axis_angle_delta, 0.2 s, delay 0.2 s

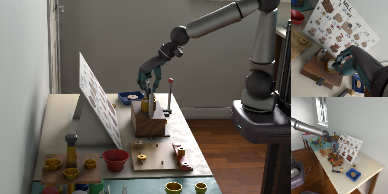R 515 21 163, 0 0 -100, 100 6 0, 12, tips 15 31 124, 25 57 126, 6 58 125, -10 43 56, -22 42 51. Base. Camera 776 1777 801, -13 -93 -35, -99 12 4

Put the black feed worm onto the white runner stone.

position: 0.1 0.0 -1.5; rotation: -0.02 0.09 1.00 0.3; gripper: 0.0; thumb: 0.0 0.4 -0.1; index: -0.1 -0.2 -0.1; middle: 0.0 -0.2 -0.1; ring: 0.0 -0.1 0.3; little: 0.0 -0.1 0.2
base: 0.0 0.0 0.0
